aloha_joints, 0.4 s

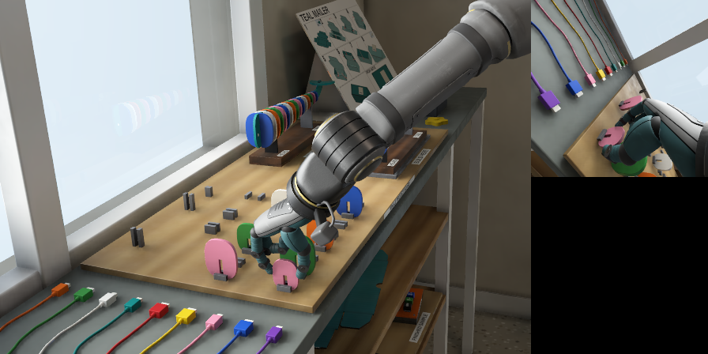R joints -30 36 14 86 -56 52 69, 516 263 42, -1 -26 -97, 100 0 -1, 18, tips 13 17 104, 13 60 105, 5 36 57. Torso joints 517. Base. Camera 167 987 457, 43 -84 -34, -90 -43 -6
[-0.523, 0.621, 0.245, 1.499, -0.980, 0.907, 1.198, 0.23, 0.013, 0.017, 0.104, 0.013, 0.060, 0.105, 0.005, 0.036, 0.057, 0.517, 0.000, 0.000, 0.000]

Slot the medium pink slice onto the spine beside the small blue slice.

[-0.508, 0.583, 0.259, 1.487, -0.948, 0.937, 1.146, 0.04, 0.015, 0.035, 0.100, 0.015, 0.043, 0.100, 0.005, 0.037, 0.053, 0.517, 0.000, 0.000, 0.000]
